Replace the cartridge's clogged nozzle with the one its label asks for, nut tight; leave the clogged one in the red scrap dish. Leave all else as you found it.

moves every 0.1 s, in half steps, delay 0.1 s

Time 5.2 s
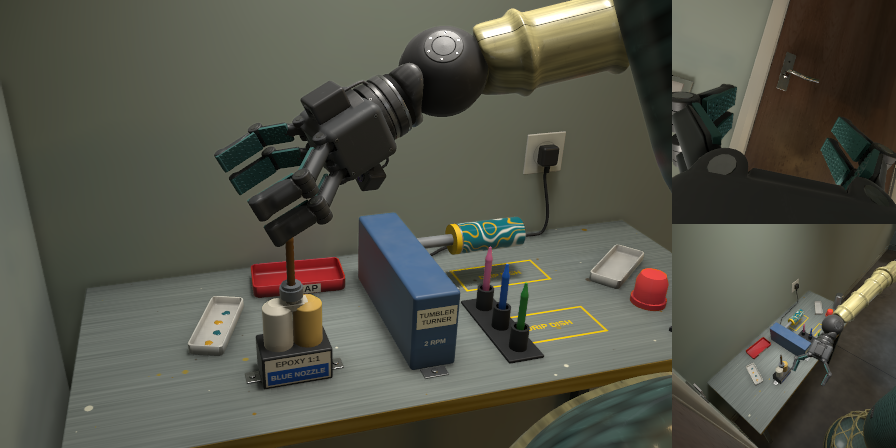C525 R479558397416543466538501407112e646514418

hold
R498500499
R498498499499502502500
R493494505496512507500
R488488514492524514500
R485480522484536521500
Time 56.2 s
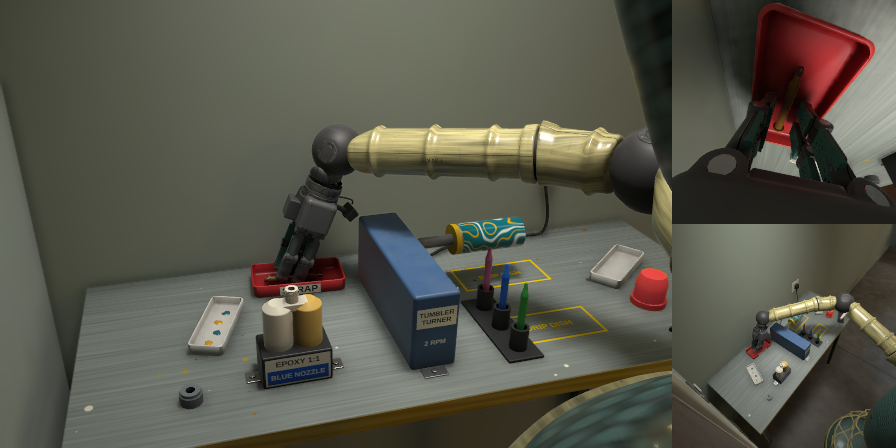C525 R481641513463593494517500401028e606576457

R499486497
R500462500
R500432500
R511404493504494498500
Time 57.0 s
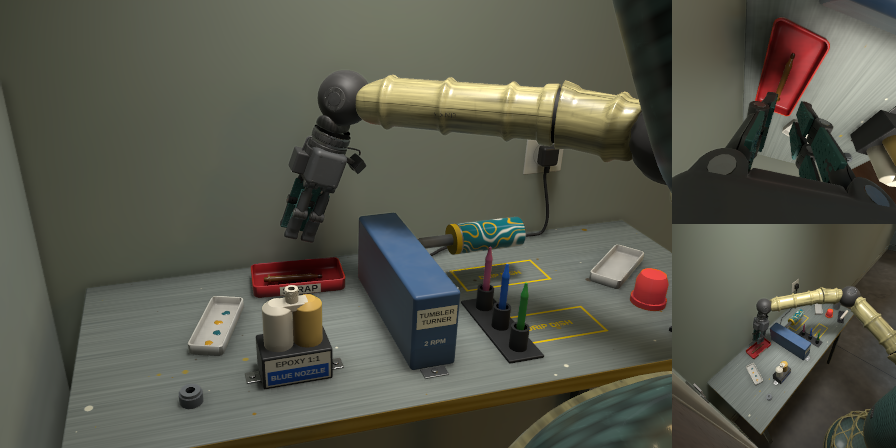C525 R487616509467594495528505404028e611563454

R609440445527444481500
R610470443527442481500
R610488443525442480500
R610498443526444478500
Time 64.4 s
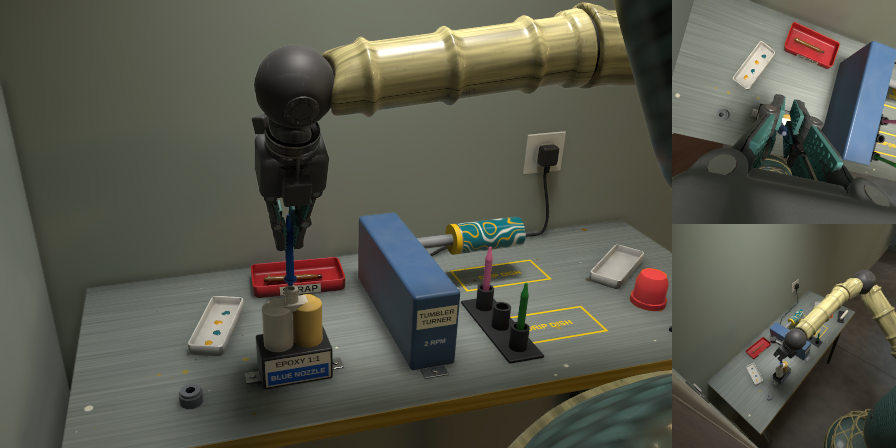C525 R485593452490591540597500524010e610535443

R501510498
R500510500
R500510500
R500512500
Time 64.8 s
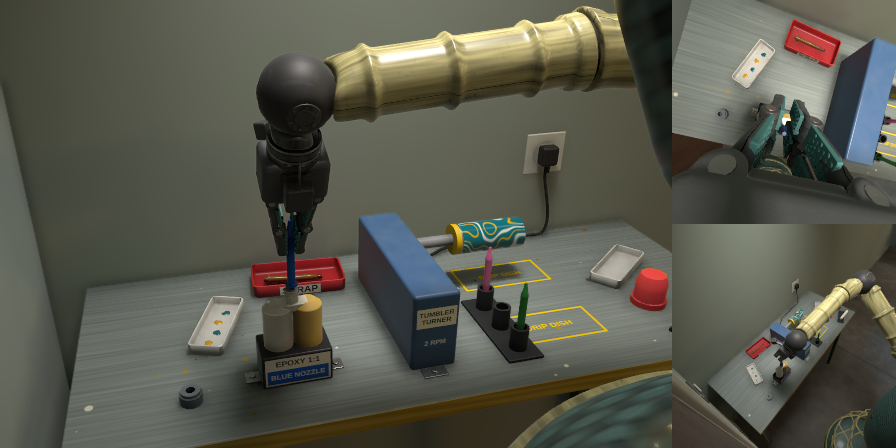C525 R485594452490591540597500524010e610535443

R500514500
R499518502
R499520502
R499520502
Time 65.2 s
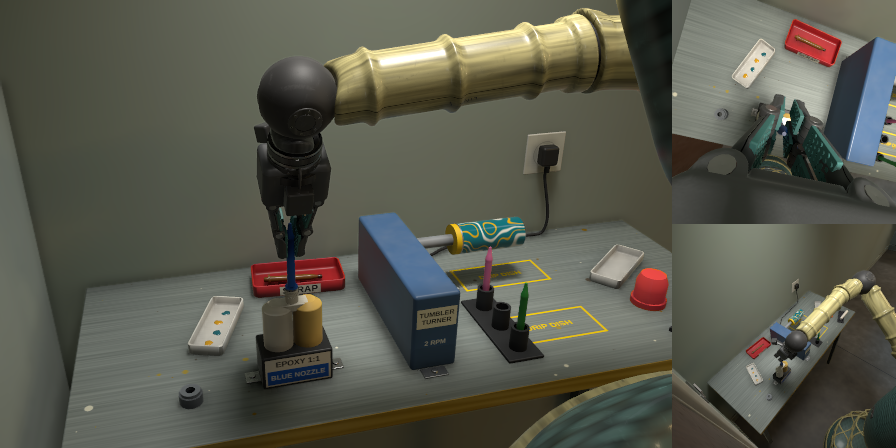C525 R485595452490591540597500524010e610536444

R499518502
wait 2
R499512502
R499510502
R500506500
hold
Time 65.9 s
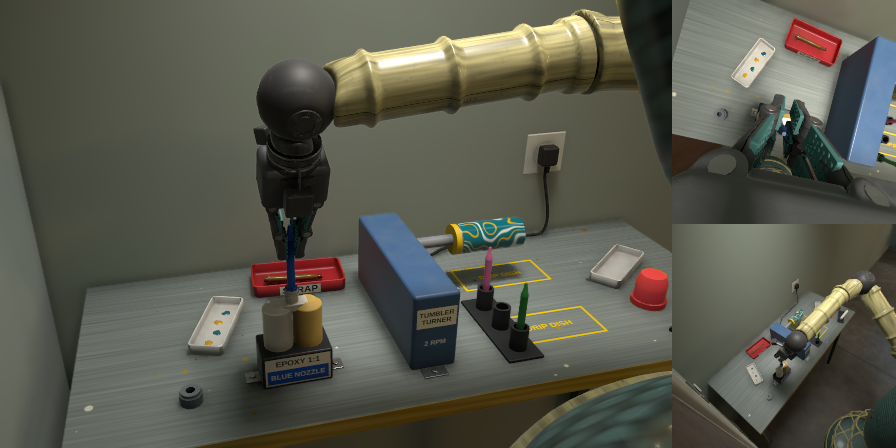C525 R485596452490591540597500524010e610536444

hold
R500504500
hold
hold
R500500500500500500500
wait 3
R500500500500500500537
hold
hold
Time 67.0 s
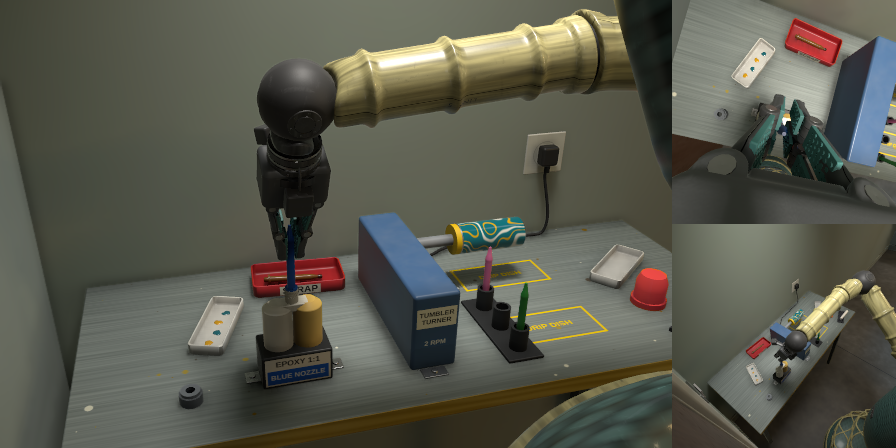C525 R485596452490591540597501524014e610536443

hold
hold
hold
R499498497
R500496496
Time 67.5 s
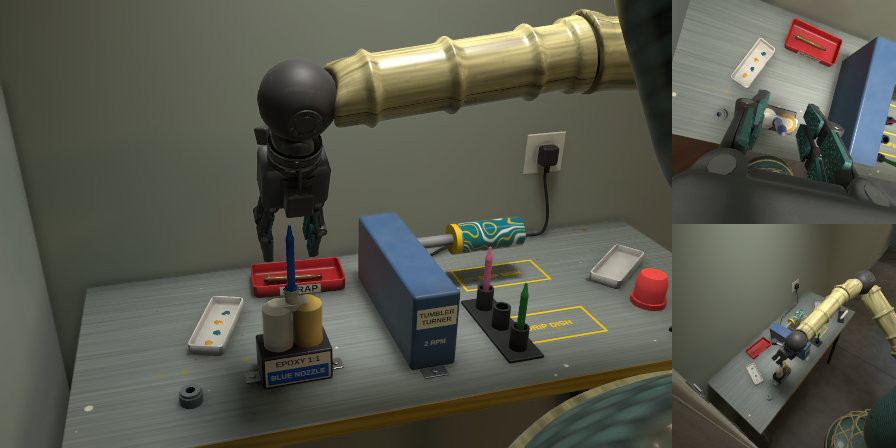C525 R485596452490591540597500524047e610536443

R503486490
R506464478
R504446465501498498500
R493438459501494498500
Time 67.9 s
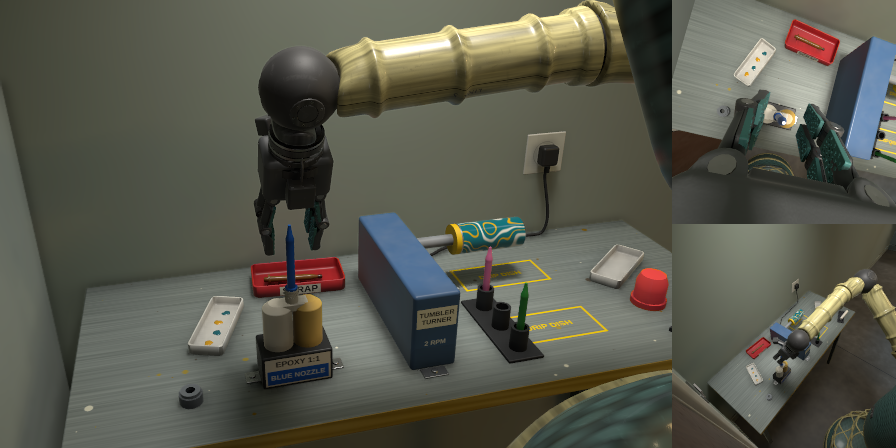C525 R486591449490591540597500524047e611533442

R474444460502490501500
R444468466503480502500
R414494470507470504500e440502505
R396528473509464505500e426520513
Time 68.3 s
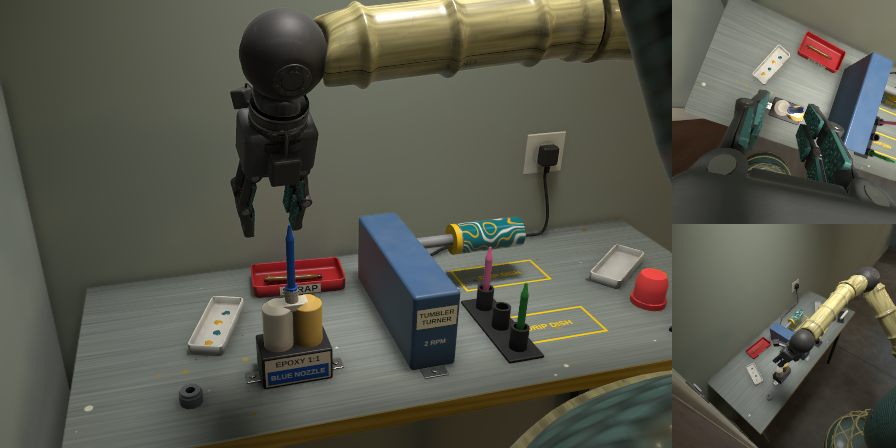C525 R481581441486590541595500532047e607527439

R392558476509462505500e423534518
R399586480509464505500e425546522
R416608482507470504500e433554524
R447618488505480503500e452556523
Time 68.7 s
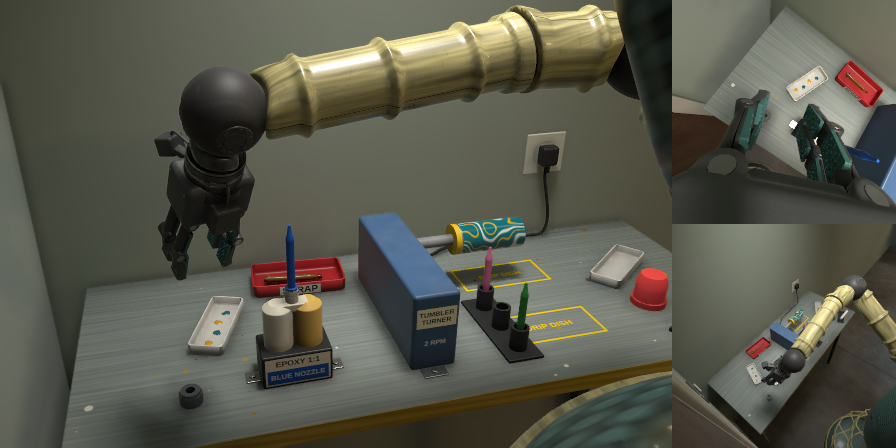C525 R456595436472587540582500558047e590534442

R474620492502490504500e468558523
R492618498501496503500e480556523
R499614497e484554521
R501594498e484548516
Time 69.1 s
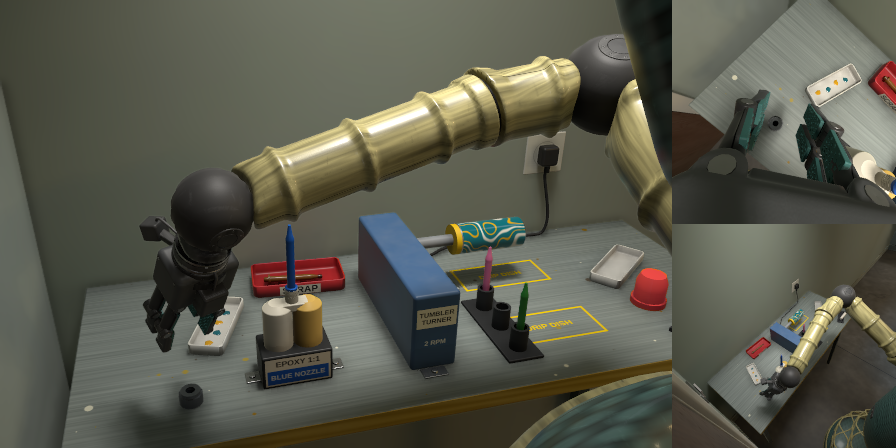C525 R451617434468586540577499563047e581545447

R501570498
R501540498
R501520498
hold
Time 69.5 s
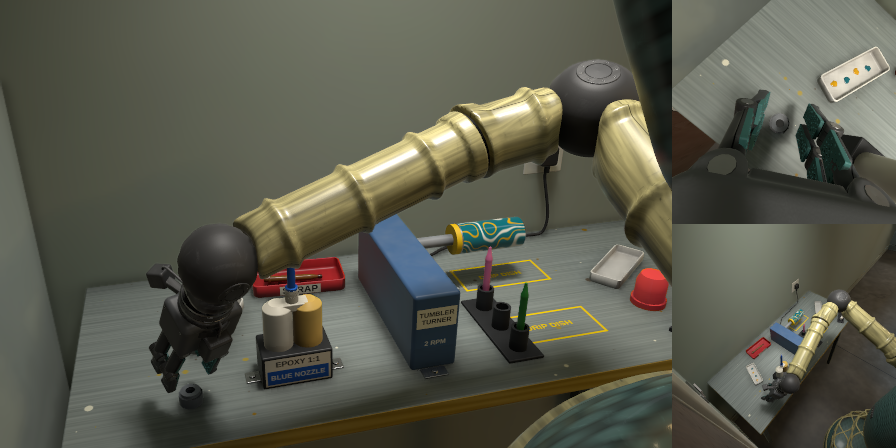C525 R451633434468586540577500563048e579553450

hold
hold
R500500500
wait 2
R499506502
R498512503
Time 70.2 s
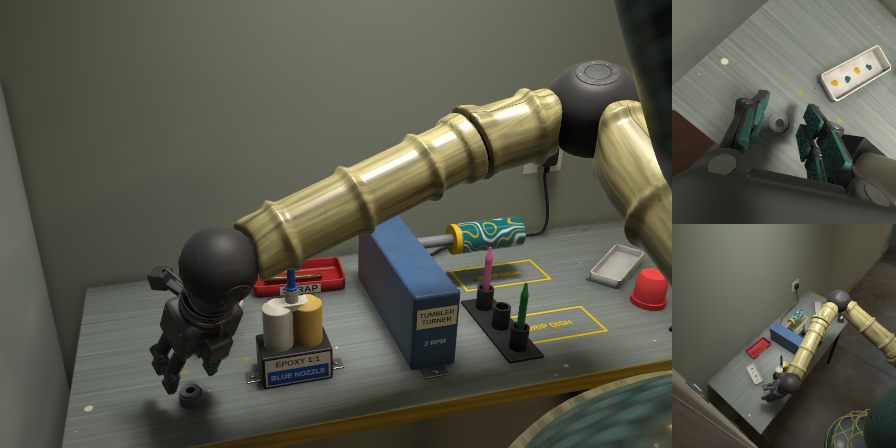C525 R451634434468586540577500563047e579553450

R494524506
R493532508
R494532506
R498524503
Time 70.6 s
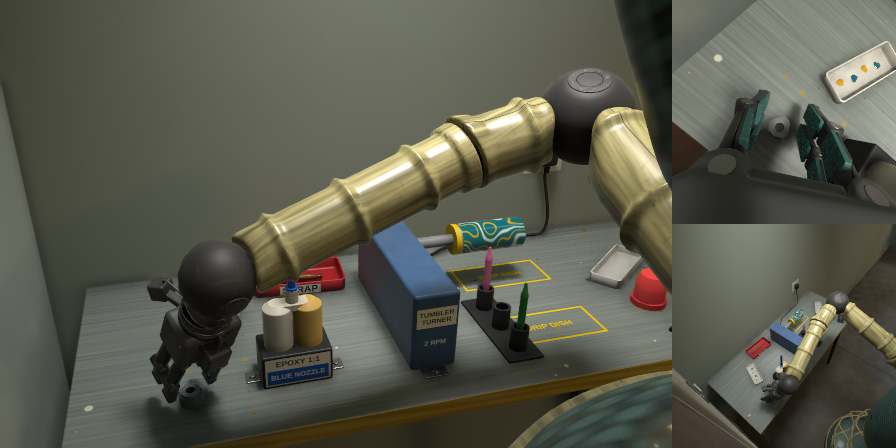C525 R450638436468586540577500563047e577556450

R500514500
R501508498
hold
hold
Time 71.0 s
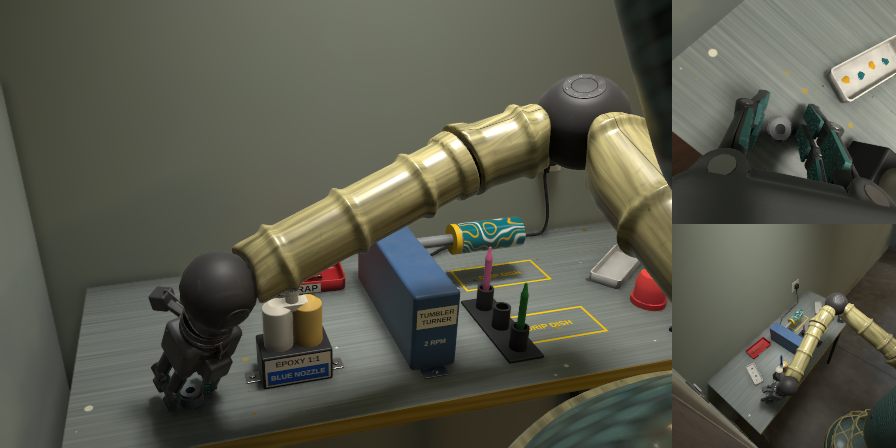C525 R450642436468586540577500563047e576558451

hold
R500500500500500500460
R500500500500500500460
R500500500500500500460
R498500499500500500490
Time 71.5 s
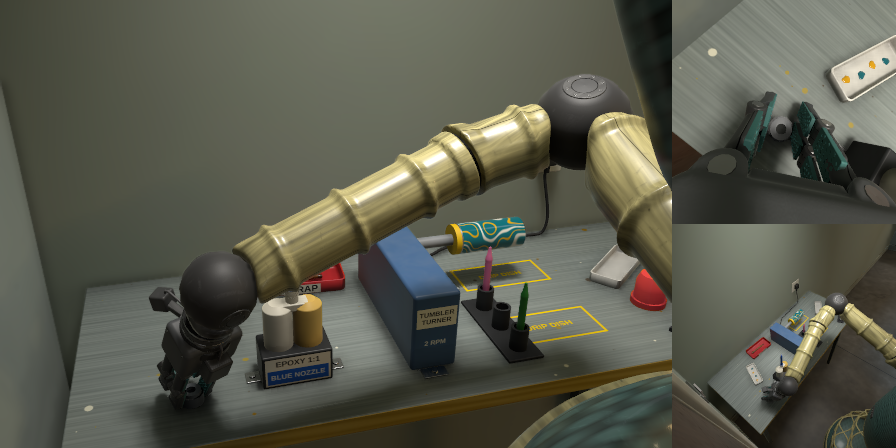C525 R450642436468586540577500563031e577558451

R498500499500500500490
R500500500500500500490
R500494500
R500486500
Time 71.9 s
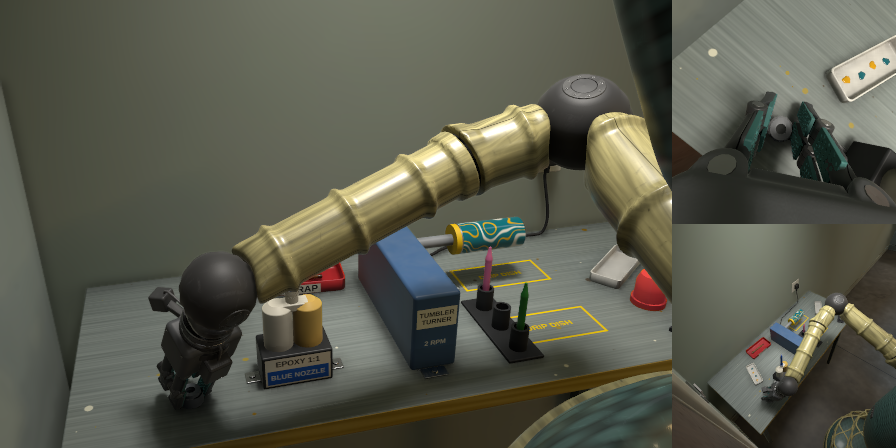C525 R450642436468586540577500563031e576558451

R500462500e506488497
R500428500e514468492
R500398500e518450485
R498382499e520442481
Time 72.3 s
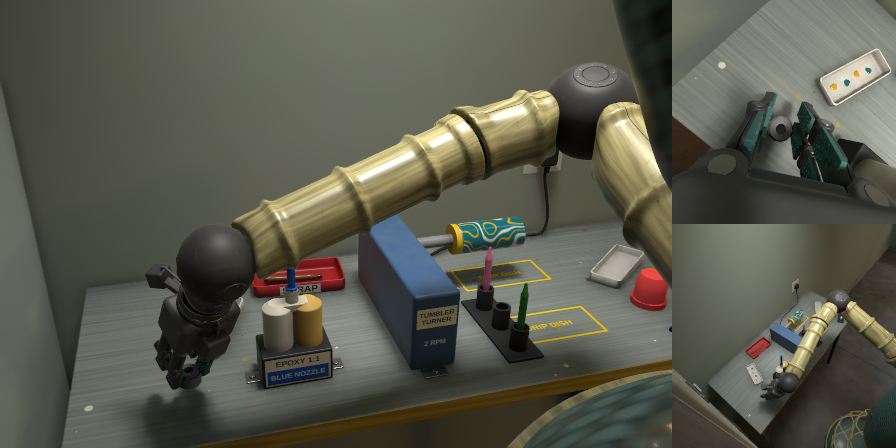C525 R450631436467586540577500564031e578554450

R502378501e524444482
R509376505500496500500e531446481
R524376511500490500500e553454484
R544374520500480500500e577468491
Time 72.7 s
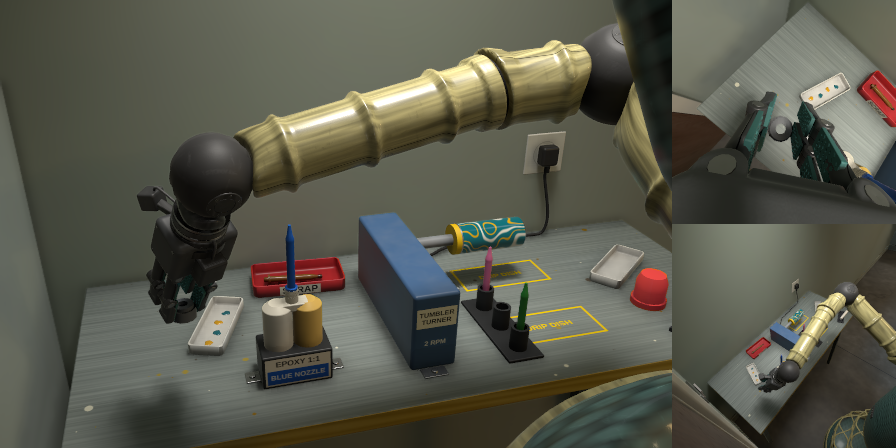C525 R451605436467586539576500565031e584542446

R564388529500472500500
R579404535500466500500
R582436537500464500500
R582466537500462500500
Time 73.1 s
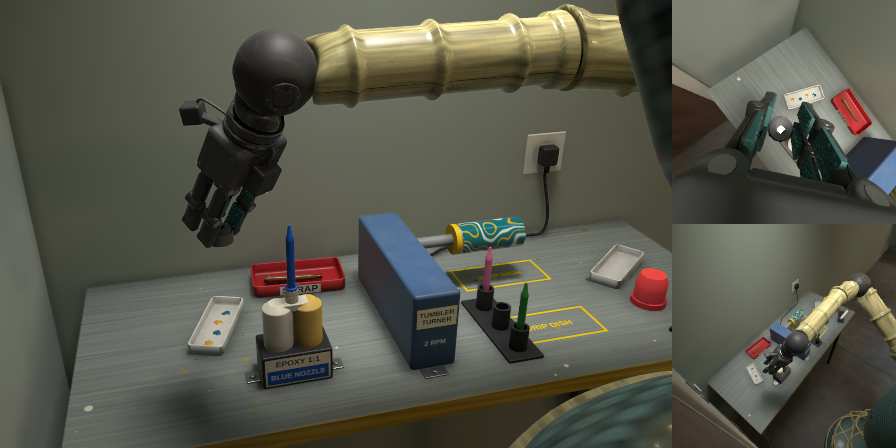C525 R465582443459586531560500580031e604538445

R575494533500464500500
R568506530498470499500e581552507
R548510520498478499500
R525508512500488500500
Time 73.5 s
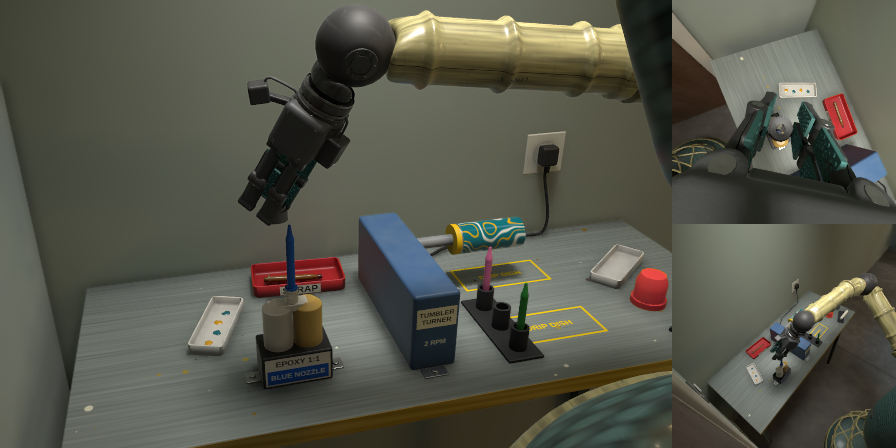C525 R481580450452586520539500592031e625546446

R509504505
R502500501501498498500
hold
R500500500500500500500
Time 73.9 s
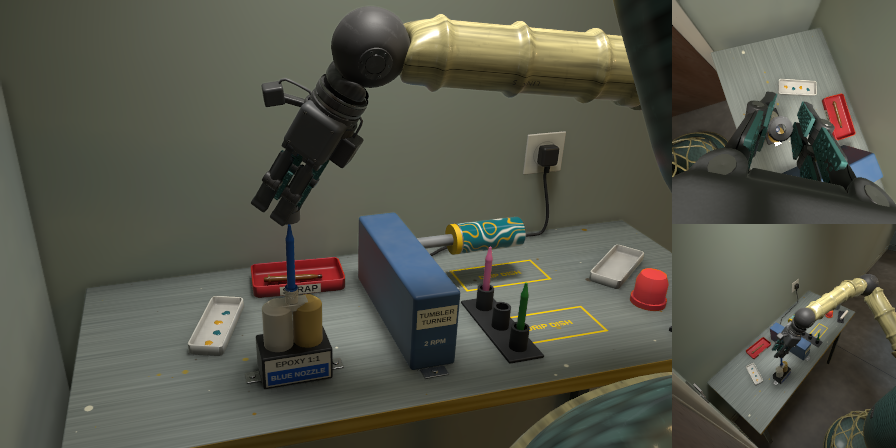C525 R483581451452586518535500594031e630550446

hold
R498502499
R498508499
R498522499
